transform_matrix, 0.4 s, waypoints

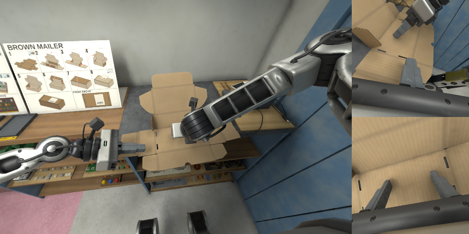R 411 -84 838, 54 0 -84, 0 -100 0, 80. L 341 78 870, 15 -88 -44, -99 -17 -1, 0. Base. Camera 118 -10 1235, 69 -9 -72, -13 -99 0
right matrix: 0.844 0.003 0.537 0.411 0.003 -1.000 0.001 -0.084 0.537 0.001 -0.844 0.838; gripper: 0.080
left matrix: 0.066 -0.986 0.154 0.341 -0.439 -0.167 -0.883 0.078 0.896 -0.009 -0.443 0.870; gripper: 0.000
base: 0.000 0.000 0.000

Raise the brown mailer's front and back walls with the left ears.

right matrix: 0.945 0.027 0.327 0.410 0.029 -1.000 -0.001 -0.086 0.327 0.010 -0.945 0.826
left matrix: 0.121 -0.961 0.247 0.280 -0.414 -0.275 -0.868 0.076 0.902 0.003 -0.431 0.860
